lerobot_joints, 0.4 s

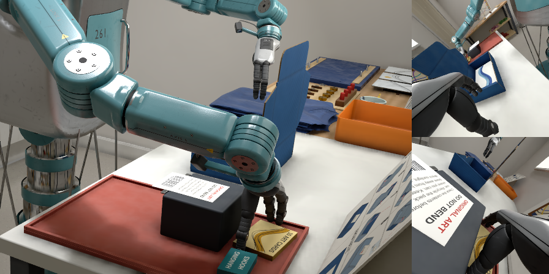R joints 60 38 -46 46 95 -74 -81, 570 -330 820, 0 1 -100, 30 95 1, 96, tips 15 -18 119, 21 112 121, 4 113 122. L joints 69 60 -66 100 104 -65 -49, 468 240 932, 0 0 -100, -17 98 0, 75, tips 15 -2 124, 21 -91 125, 4 -92 125. Torso joints 301. Base. Camera 649 -1208 1281, -20 93 -32, 97 24 9
{"right_j1.pos": 60.4, "right_j2.pos": 37.6, "right_j3.pos": -46.2, "right_j4.pos": 45.7, "right_j5.pos": 94.5, "right_j6.pos": -74.4, "right_j7.pos": -81.5, "right_grip.pos": 100, "right_thumb_x.pos": 15.3, "right_thumb_y.pos": -18.3, "right_thumb_z.pos": 119.5, "right_index_x.pos": 21.1, "right_index_y.pos": 111.7, "right_index_z.pos": 120.9, "right_middle_x.pos": 4.4, "right_middle_y.pos": 112.8, "right_middle_z.pos": 122.3, "left_j1.pos": 69.3, "left_j2.pos": 60.2, "left_j3.pos": -66.4, "left_j4.pos": 99.7, "left_j5.pos": 103.7, "left_j6.pos": -65.0, "left_j7.pos": -49.3, "left_grip.pos": 78, "left_thumb_x.pos": 15.3, "left_thumb_y.pos": -1.8, "left_thumb_z.pos": 124.4, "left_index_x.pos": 20.9, "left_index_y.pos": -91.5, "left_index_z.pos": 125.3, "left_middle_x.pos": 3.9, "left_middle_y.pos": -91.9, "left_middle_z.pos": 125.5, "t1.pos": 301.3, "forward.pos": 0.0, "left.pos": 0.0, "turn_left.pos": 0.0}

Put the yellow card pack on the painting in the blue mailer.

{"right_j1.pos": 60.5, "right_j2.pos": 37.6, "right_j3.pos": -46.2, "right_j4.pos": 45.6, "right_j5.pos": 94.5, "right_j6.pos": -74.5, "right_j7.pos": -81.5, "right_grip.pos": 92, "right_thumb_x.pos": 15.1, "right_thumb_y.pos": -14.9, "right_thumb_z.pos": 121.3, "right_index_x.pos": 21.1, "right_index_y.pos": 101.7, "right_index_z.pos": 125.0, "right_middle_x.pos": 4.4, "right_middle_y.pos": 100.1, "right_middle_z.pos": 125.4, "left_j1.pos": 69.3, "left_j2.pos": 60.2, "left_j3.pos": -66.4, "left_j4.pos": 99.7, "left_j5.pos": 103.7, "left_j6.pos": -65.0, "left_j7.pos": -49.3, "left_grip.pos": 78, "left_thumb_x.pos": 15.4, "left_thumb_y.pos": -1.9, "left_thumb_z.pos": 124.4, "left_index_x.pos": 20.6, "left_index_y.pos": -91.9, "left_index_z.pos": 125.3, "left_middle_x.pos": 3.8, "left_middle_y.pos": -91.7, "left_middle_z.pos": 125.5, "t1.pos": 301.2, "forward.pos": 0.1, "left.pos": 0.2, "turn_left.pos": 0.0}
